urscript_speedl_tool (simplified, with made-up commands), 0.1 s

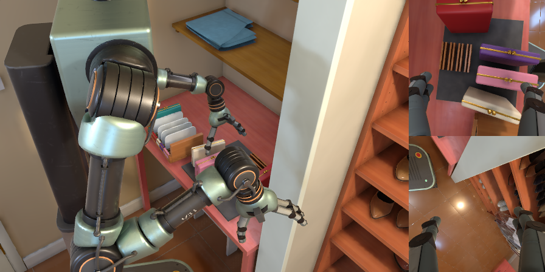R 157 787 564, 40 91 7, 91 -40 11, 126, tips 0 -75 146, 12 74 147, -12 74 147. L 83 1045 1139, 22 95 -22, -80 5 -60, 126, tips 0 86 139, 12 -85 140, -12 -85 140. Base. Camera 1185, 0 66 75, 100 0 0

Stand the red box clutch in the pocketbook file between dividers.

right: speedl(in_tool([0.000, 0.000, 0.000, 0.00, 0.00, 0.00]), a=5)
right: rq_move(0)
right: set_thumb([0.000, 0.000, 0.000])
right: set_index([0.000, 0.000, 0.000])
right: set_middle([0.000, 0.000, 0.000])
left: speedl(in_tool([0.226, -0.064, 0.083, 0.01, 0.00, -0.06]), a=5)
left: rq_move(0)
left: set_thumb([0.000, 0.000, 0.000])
left: set_index([0.000, 0.000, 0.000])
left: set_middle([0.000, 0.000, 0.000])
set_base([0.000, 0.000, 0.00])
